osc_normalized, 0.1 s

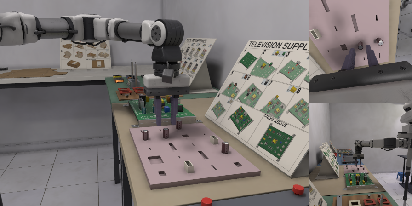R 697 32 61, 0 0 -100, -98 -21 0, 29. Base. Camera 659 -623 279, 1 97 -25, 100 -1 0

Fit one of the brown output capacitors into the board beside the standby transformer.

[0.001, -0.003, -0.003, 0.000, 0.000, 0.000, 0.48, 0.000, 0.000, 0.000]
